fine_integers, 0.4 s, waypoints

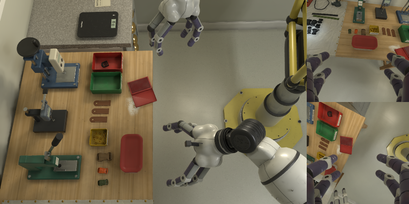R 690 150 297, 11 24 -96, -79 -57 -23, 125, tips 29 -77 234, 29 73 234, -29 73 234, -29 -73 234. L 615 601 197, 63 9 -77, 21 -98 6, 185, tips 29 106 234, 29 -105 234, -29 -105 234, -29 105 234. Camera 611 877 1340, 10 -39 -92, -99 -16 -4
68999,15007,29667,-25674,12923,71,12487,2948,-7717,23436,2948,7331,23437,-2948,7329,23438,-2948,-7310,23436,61548,60132,19739,-29195,-3445,-10589,18499,2948,10598,23448,2948,-10461,23431,-2948,-10461,23431,-2948,10460,23431

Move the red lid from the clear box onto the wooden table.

73431,20625,27657,-27433,4034,-1816,11797,2948,-7159,23448,2948,7192,23438,-2948,7192,23439,-2948,-7171,23437,67323,59773,14347,-27605,-1918,-14704,18623,2948,10614,23418,2948,-10532,23410,-2948,-10532,23410,-2948,10529,23411
